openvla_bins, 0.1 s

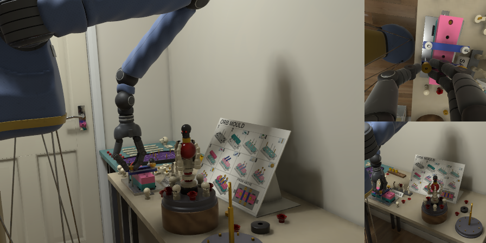R -210 176 1569, 6 98 16, 90 -12 41, 15, tips 0 -20 176, 15 19 178, -15 18 178. Base. Camera 505, -5 -99 -15

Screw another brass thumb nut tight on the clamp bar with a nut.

128 128 128 129 164 134 0 128 129 128 128 127 128 128 128 128 128 128 128
